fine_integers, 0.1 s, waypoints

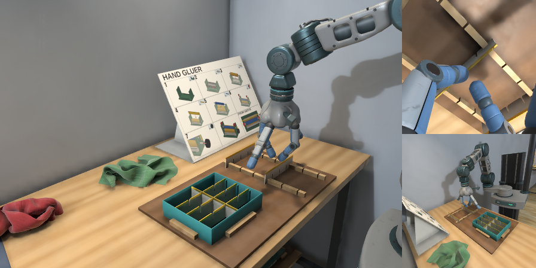R 438 -171 82, 0 0 -100, 98 -18 0, 9, tips 0 -14 158, 124 0 138, 0 14 157, -124 0 138. Camera 156 649 497, 50 -77 -38, -84 -54 -2
43813,-17100,8231,24122,20071,-38,871,0,-1375,15768,12418,0,13799,0,1396,15724,-12375,0,13840

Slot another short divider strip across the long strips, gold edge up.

43811,-17101,7225,24107,20086,-39,860,0,-1372,15770,12420,0,13836,0,1384,15726,-12420,0,13836
